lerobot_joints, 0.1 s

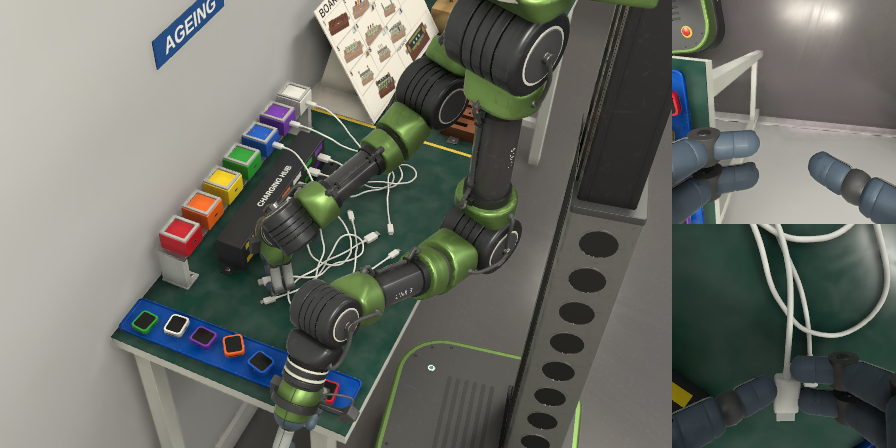R joints -57 30 47 -41 -89 -66, 443 186 31, 8 1 -100, -64 77 -4, 10, tips 0 -13 129, 12 12 130, -12 15 131. L joints 59 -8 120 -11 -72 -157, 273 560 157, 8 -1 -100, 16 99 0, 29, tips 0 24 130, 12 -23 130, -12 -23 131. Torso joints 777. Base. Camera 36 1174 1292, 19 -67 -72, -96 -27 0
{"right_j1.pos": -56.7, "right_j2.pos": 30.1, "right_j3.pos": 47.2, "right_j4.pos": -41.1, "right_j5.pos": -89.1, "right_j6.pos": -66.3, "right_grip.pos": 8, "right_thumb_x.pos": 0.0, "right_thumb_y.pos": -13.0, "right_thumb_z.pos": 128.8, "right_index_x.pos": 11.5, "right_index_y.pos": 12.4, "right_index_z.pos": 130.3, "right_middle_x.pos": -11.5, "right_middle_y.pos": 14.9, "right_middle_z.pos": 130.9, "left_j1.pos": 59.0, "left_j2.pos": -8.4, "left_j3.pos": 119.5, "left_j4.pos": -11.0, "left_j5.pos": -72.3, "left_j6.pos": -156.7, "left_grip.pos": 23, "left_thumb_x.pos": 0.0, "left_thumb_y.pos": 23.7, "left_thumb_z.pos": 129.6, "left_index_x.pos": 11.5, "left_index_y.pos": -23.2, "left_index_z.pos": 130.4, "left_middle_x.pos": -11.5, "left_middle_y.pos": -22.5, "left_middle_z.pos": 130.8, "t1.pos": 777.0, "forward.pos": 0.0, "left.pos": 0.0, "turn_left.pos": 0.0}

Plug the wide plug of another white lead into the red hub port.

{"right_j1.pos": -54.1, "right_j2.pos": 30.8, "right_j3.pos": 46.9, "right_j4.pos": -38.8, "right_j5.pos": -94.7, "right_j6.pos": -60.8, "right_grip.pos": 0, "right_thumb_x.pos": 0.0, "right_thumb_y.pos": -9.5, "right_thumb_z.pos": 127.5, "right_index_x.pos": 11.5, "right_index_y.pos": 10.1, "right_index_z.pos": 129.3, "right_middle_x.pos": -11.5, "right_middle_y.pos": 11.9, "right_middle_z.pos": 129.6, "left_j1.pos": 59.0, "left_j2.pos": -8.4, "left_j3.pos": 119.6, "left_j4.pos": -11.0, "left_j5.pos": -72.3, "left_j6.pos": -156.7, "left_grip.pos": 23, "left_thumb_x.pos": 0.0, "left_thumb_y.pos": 23.8, "left_thumb_z.pos": 129.2, "left_index_x.pos": 11.5, "left_index_y.pos": -22.4, "left_index_z.pos": 130.4, "left_middle_x.pos": -11.5, "left_middle_y.pos": -22.9, "left_middle_z.pos": 130.4, "t1.pos": 777.0, "forward.pos": 0.1, "left.pos": 0.0, "turn_left.pos": 0.0}
